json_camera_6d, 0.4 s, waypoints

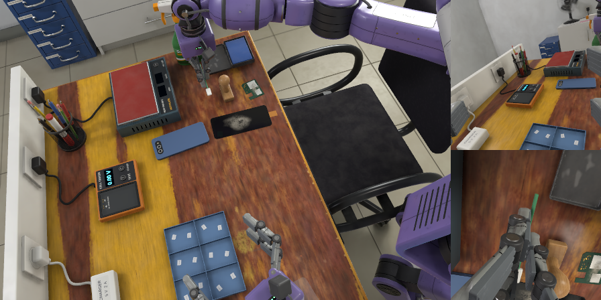R -63 -218 1186, 10 53 84, 96 -27 5, 3. L -14 174 721, -65 -55 53, 75 -59 30, 128. Camera 935, -14 -53 -84
{"right": {"position": [-0.063, -0.218, 1.186], "rotation": [-0.256, -0.800, 0.542, 0.961, -0.272, 0.053], "gripper": 0.003}, "left": {"position": [-0.014, 0.174, 0.721], "rotation": [-0.147, -0.594, -0.791, 0.747, -0.591, 0.305], "gripper": 0.128}}

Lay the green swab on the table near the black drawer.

{"right": {"position": [-0.063, -0.220, 1.180], "rotation": [-0.257, -0.801, 0.541, 0.961, -0.269, 0.059], "gripper": 0.000}, "left": {"position": [-0.015, 0.174, 0.720], "rotation": [-0.147, -0.594, -0.791, 0.747, -0.591, 0.305], "gripper": 0.128}}
